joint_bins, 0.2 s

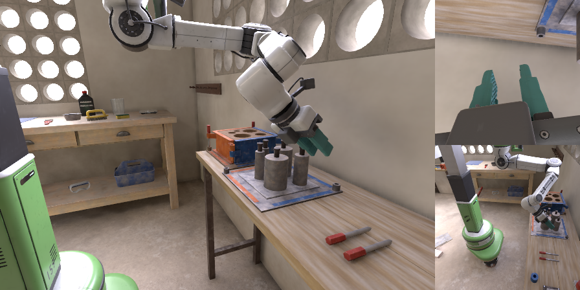R joints 5 87 107 110 -38 -92 46, 711 -357 178, 72 -10 -69, -11 96 -26, 31. Torso joints 496. Base. Camera 304 -742 335, 34 90 -27, 93 -36 -3

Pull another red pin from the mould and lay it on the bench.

85 129 121 148 127 152 122 83 128 128 128 128
